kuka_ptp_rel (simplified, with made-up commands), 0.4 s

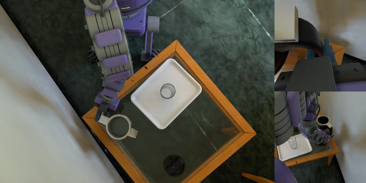R joints 11 31 -14 25 34 -20 7, 613 -57 583, 73 -28 -62, -35 -94 0, 19. Torso joints 45. Base. Camera 629 117 2187, -9 -1 -100, -6 100 -1

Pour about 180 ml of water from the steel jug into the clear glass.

PTP_REL {A1 -5.01, A2 -0.42, A3 1.21, A4 -0.18, A5 5.72, A6 0.73, A7 -4.96}
GRIP(0.0)
